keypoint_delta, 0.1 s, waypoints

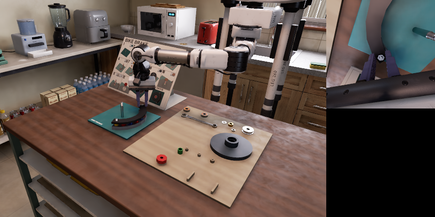R -80 474 947, 1 100 -1, -100 0 -8, 22. Base. Camera 536, 1 46 89, 100 -2 0

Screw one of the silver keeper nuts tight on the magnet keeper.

R500500500487500528513500474
